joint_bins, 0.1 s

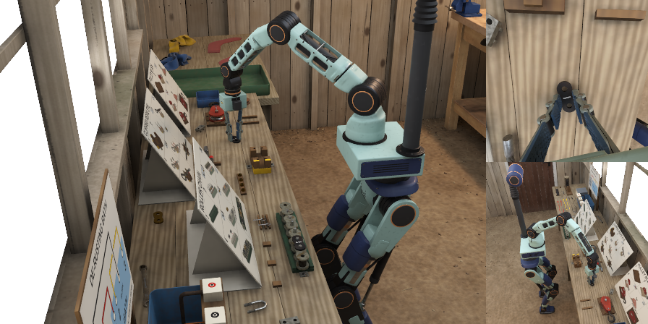R joints 33 51 -17 83 19 48 16, 447 -398 21, 0 0 -100, -95 -31 -1, 24. Torso joints 377. Base. Camera 598 1734 1007, -8 -88 -46, -99 10 -3

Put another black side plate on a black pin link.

128 126 127 128 127 130 128 27 128 128 128 128
